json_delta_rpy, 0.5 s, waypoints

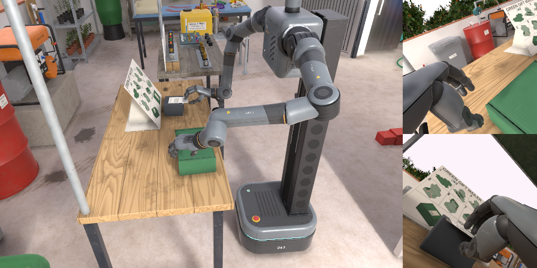R 506 -268 875, 81 -4 -59, 59 -4 81, 25, tips 17 26 124, 25 68 124, 6 68 124, -14 68 121. L 530 351 960, 9 -39 -92, -94 26 -20, 47, tips 17 -15 124, 26 -78 125, 6 -79 125, -15 -78 121. Base. Camera 495 1281 1655, -3 -83 -55, -100 6 -3

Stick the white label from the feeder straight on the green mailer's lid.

{"right": {"position": {"x": 15.9, "y": -0.7, "z": 1.7}, "rotation": {"roll": 0.0, "pitch": 0.2, "yaw": 0.0}, "thumb": {"thumb_x": 0.1, "thumb_y": -0.2, "thumb_z": 0.0}, "index": {"index_x": 0.0, "index_y": -0.3, "index_z": 0.0}, "middle": {"middle_x": 0.0, "middle_y": 0.3, "middle_z": 0.0}, "ring": {"ring_x": -0.2, "ring_y": 0.1, "ring_z": 0.0}}, "left": {"position": {"x": 0.0, "y": 0.0, "z": -0.1}, "thumb": {"thumb_x": 0.1, "thumb_y": 0.4, "thumb_z": 0.1}, "index": {"index_x": 0.1, "index_y": -0.2, "index_z": -0.4}, "middle": {"middle_x": 0.0, "middle_y": 0.3, "middle_z": -0.8}, "ring": {"ring_x": -0.5, "ring_y": -0.1, "ring_z": 0.0}}}
